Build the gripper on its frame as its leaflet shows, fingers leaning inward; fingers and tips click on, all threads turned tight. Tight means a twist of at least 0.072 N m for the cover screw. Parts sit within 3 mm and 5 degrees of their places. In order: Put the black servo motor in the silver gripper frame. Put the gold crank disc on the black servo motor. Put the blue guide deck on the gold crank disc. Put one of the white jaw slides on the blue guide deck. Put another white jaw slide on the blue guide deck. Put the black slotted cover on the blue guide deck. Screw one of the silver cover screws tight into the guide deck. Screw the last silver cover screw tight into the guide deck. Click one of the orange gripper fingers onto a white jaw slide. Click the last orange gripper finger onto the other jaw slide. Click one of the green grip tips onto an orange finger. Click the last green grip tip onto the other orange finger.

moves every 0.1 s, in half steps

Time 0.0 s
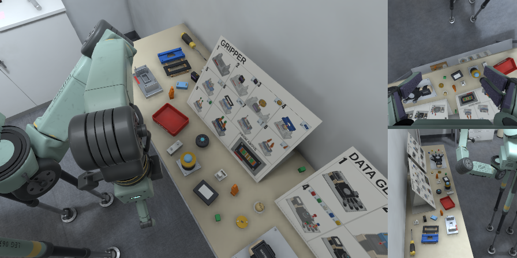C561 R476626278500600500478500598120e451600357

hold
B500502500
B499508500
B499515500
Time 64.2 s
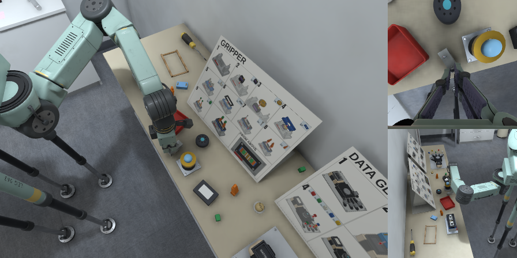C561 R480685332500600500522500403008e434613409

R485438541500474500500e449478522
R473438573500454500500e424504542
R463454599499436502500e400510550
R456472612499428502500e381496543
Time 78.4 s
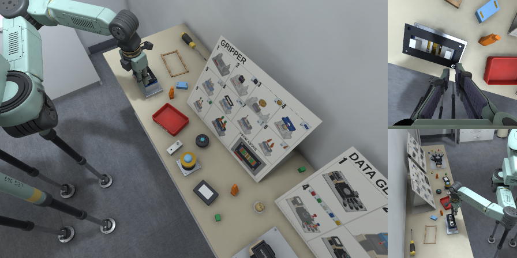C561 R451677398501600500575500434012e364620422

R504500489
R515500499
R519500513
R518500520
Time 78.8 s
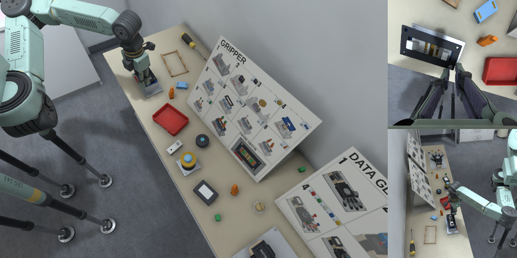C561 R453677398499600500575500434013e367620423

R521500525
R510500519
R496500511
R485500499
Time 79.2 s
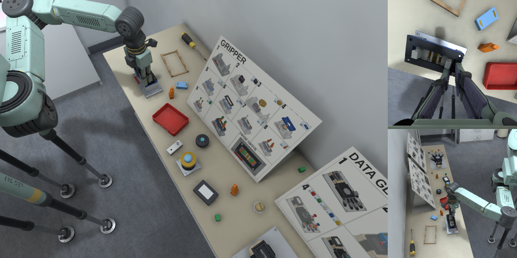C561 R455677401500600500575500434013e367620423

R481500489
R481500482
R479500475
R484500473
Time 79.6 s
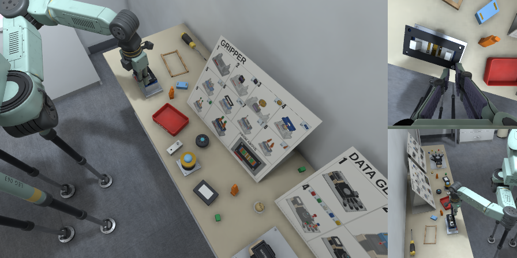C561 R451677398501600500575500434012e364620422

R501500485
R515500501
R519500513
R518500520
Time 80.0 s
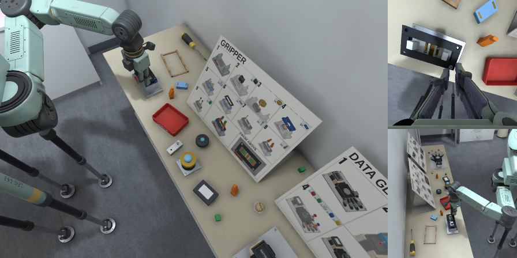C561 R453677398499600500575500434013e367619422

R521500523
R512500519
R498500512
R485500499
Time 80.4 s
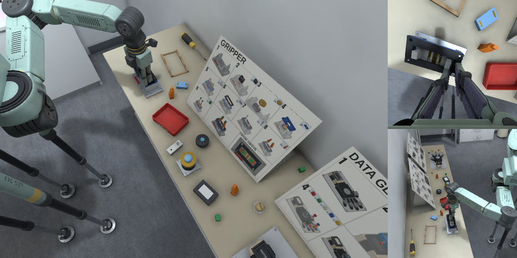C561 R455677402500600500575500434012e367620423

R481500489
R479500482
R479500475
R487500478
